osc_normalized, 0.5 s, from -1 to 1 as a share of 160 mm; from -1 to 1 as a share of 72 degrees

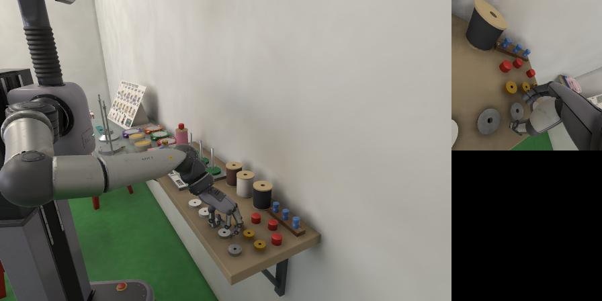R 526 -272 25, 0 0 -100, 89 -46 0, 41, tips 12 12 104, 20 66 105, 5 66 105, -8 33 55. Base. Camera 491 -835 462, 7 92 -38, 100 -7 -1

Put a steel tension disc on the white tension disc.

[0.001, 0.000, -0.044, 0.000, 0.000, 0.000, 0.36, -0.002, 0.023, 0.000, 0.000, -0.040, 0.000, 0.000, -0.037, 0.000, 0.000, 0.000, 0.000, 0.000, 0.000, 0.000]
